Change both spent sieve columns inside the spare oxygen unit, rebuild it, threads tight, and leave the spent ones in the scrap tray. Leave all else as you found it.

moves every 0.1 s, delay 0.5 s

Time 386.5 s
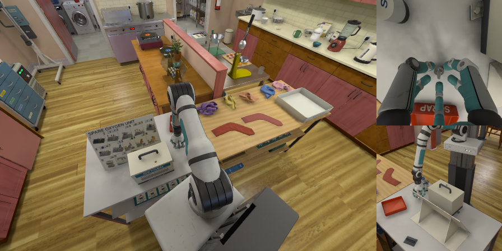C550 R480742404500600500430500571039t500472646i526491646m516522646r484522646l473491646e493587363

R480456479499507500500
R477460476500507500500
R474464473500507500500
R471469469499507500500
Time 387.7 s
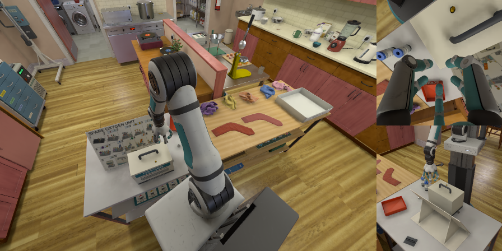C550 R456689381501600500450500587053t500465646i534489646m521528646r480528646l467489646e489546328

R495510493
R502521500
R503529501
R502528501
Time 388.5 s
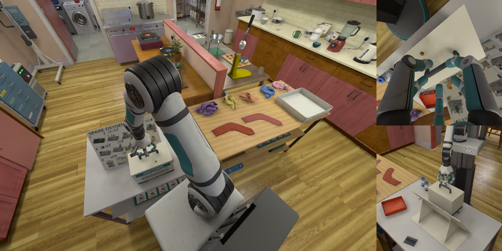C550 R435690359500600501461500592053t500465646i534489646m521529646r480528646l467489646e480545319

R501500501t500504500i496501500m498496500r502496500l504501500
Rt500504500i497501500m497497500r502496500l504501500
Rt500504500i496502500m497497500r503497500l504502500
Rt500504500i496502500m497497500r503497500l504502500
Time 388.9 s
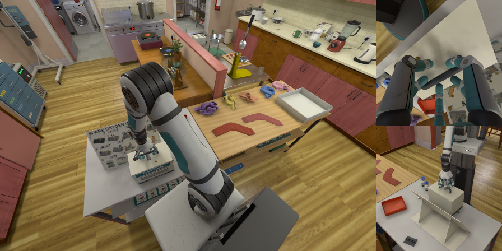C550 R435699359500600500461500592051t500467646i533489646m520528646r481527646l468490646e475550323

Rt500504500m497496500r503496500l504502500
Rt500504500i496501500m497496500r503496500l504501500
Rt500504500i496501500m497496500r500500499l504501500
Rt500504500i496501500m501500500r499501499l505501500
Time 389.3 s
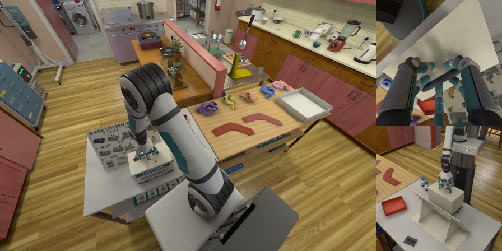C550 R435700360500600500461500592040t500472646i528490646m517523646r483522646l473491646e475551324

Rt500504500i496502500l505502500
Rt500504500i496502500m501501499l505502500
Rt500504500i495502500l505502499
Rt500504500i495502500l506503499
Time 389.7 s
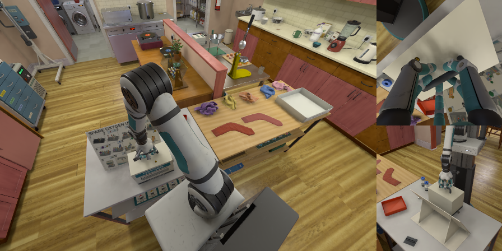C550 R435700360500600500461500592032t500477646i524492646m514520647r486520647l477493646e475551324

Rt500504500i495502499l506503499
Rt500504500i494502499r499500500
Rt500504500i494502499l506503499
Rt500504500l506503499
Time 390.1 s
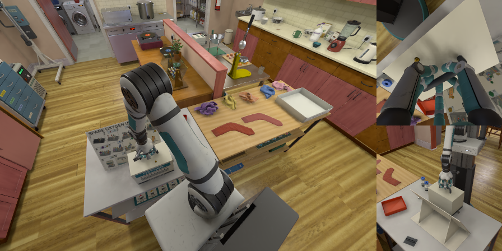C550 R435700359500600500461500592030t500482646i520493647m515520647r485521646l482493647e475551324

Rt500505500i494502499l506503499
Rt500505500i494502499l508503499
R502498501t500506500i494503499l509503501
Rt500505499i493503499m500499500l509503500
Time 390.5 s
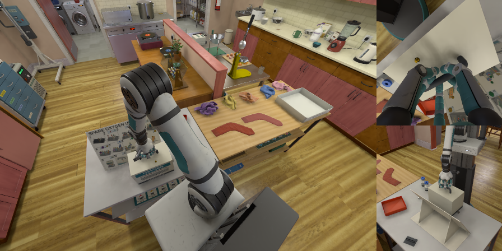C550 R435700359500600500461500592027t500487646i516494647m515521646r485521646l486495647e475551324

Ri491503501r499500500
R501499500t500506497i490503498m498497499r501497499l511504495
Rt500507496i491502493m497495498r502495498l513504493
R501496500t500507496
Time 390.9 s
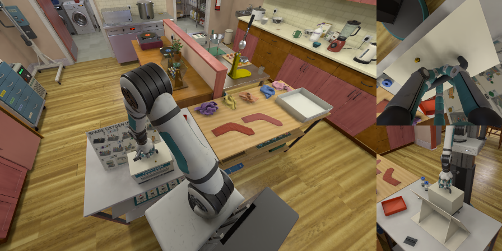C550 R435700359500600500461500592025t500491648i513496648m515522647r485522646l488496649e475551324

R501491500
R501482500i493501494
R502473500t500504497i493501495l511503494
R502464500l510503495
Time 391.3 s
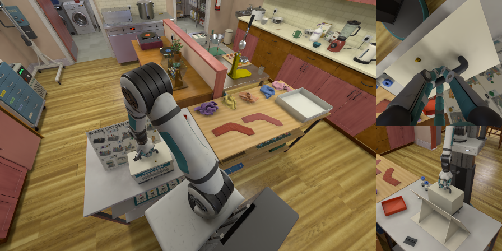C550 R436700360500600500461500592025t500492648i511497652m515522647r485523647l489497652e475550324

R502456500i493501496l510503495
R501450500
R501448500i494502496
R501449500
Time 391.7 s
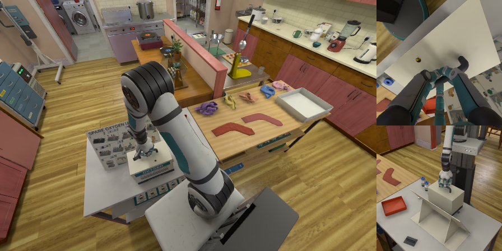C550 R436697359500600500461500592023t500495647i511498648m515522647r486522646l490498651e477548322

R501449500l509503496
R499454498t500503498
R494462496
R484473492i494502497l509504496
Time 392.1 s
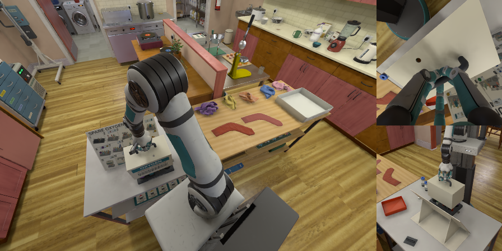C550 R436679360500600501461499592023t500495646i511498648m515522647r486523646l490498651e486540314

R471482487i495502497
R462491482l508504496
R458499480t500503497l508504495
R458505479
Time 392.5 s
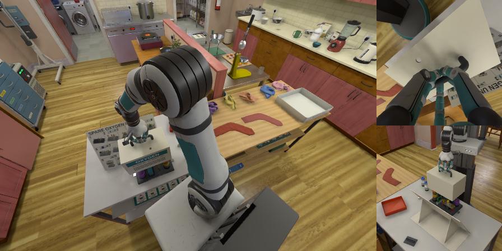C550 R435658359500600501461499592023t500495646i512498648m515522647r486523646l490498651e496534305

R458509479
R459512479l507504496
R460514480
R460516481
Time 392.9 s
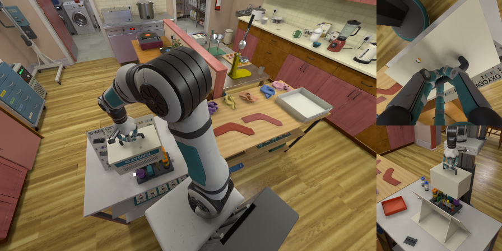C550 R423650354500600501461500592023t500494646i512498648m515522647r486523646l490498651e493534303

R461518481i496502497
R462520481
R463522482t500502498
R464525483
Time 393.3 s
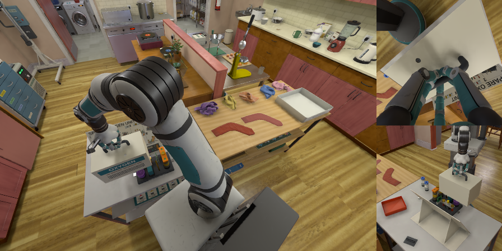C550 R404655345501600501461500592023t500494645i511498647m515522647r486523646l490499651e481539304

R466528483l506505496
R469531484l506505497
R473535487
R482539491
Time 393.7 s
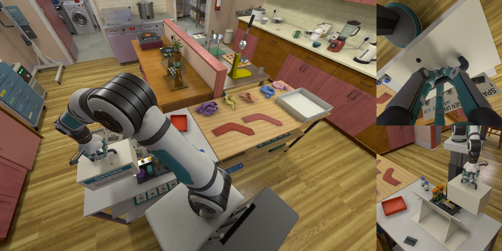C550 R386664337501600500461500592023t500494645i512498647m515522647r486523646l490499651e467548305

R493542496i497503498
R501539499
R503534501
R502525501
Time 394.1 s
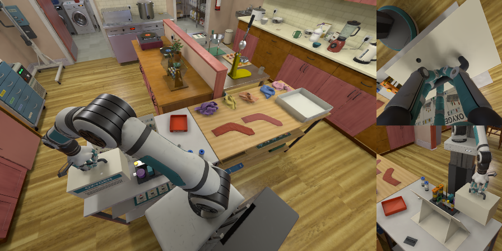C550 R370677329501600500461500592024t500494644i512498647m515522647r486523646l490499650e453560304

R502515500
R502507499
R502503499
R502501500
